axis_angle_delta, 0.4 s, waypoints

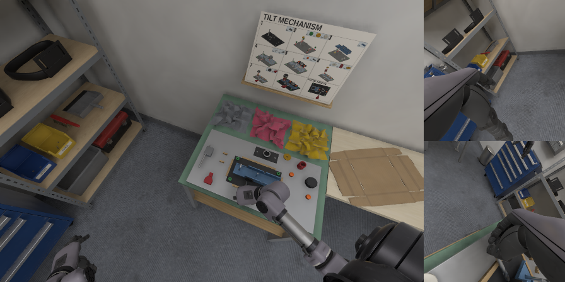R 281 -268 801, 15 -21 -97, 51 85 -11, 5, tips 15 36 125, 21 53 124, 5 60 126, -12 43 56, -28 40 50. L 456 339 889, 0 0 -100, -100 0 0, 96, tips 15 12 123, 26 -105 124, 5 -106 125, -16 -106 122, -40 -102 103. Base. Head -36 60. Camera 214 -39 1668, 41 -29 -87, -58 -81 0

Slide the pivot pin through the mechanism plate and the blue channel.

right position: 0.0 0.0 -0.5; gripper: 0.0; thumb: 0.0 0.7 -0.2; index: 0.0 0.1 0.0; middle: 0.0 -0.8 -0.4; ring: 0.0 0.0 0.2; little: 0.0 -0.1 0.1
left position: 0.0 0.0 0.0
head: 0.1 0.0
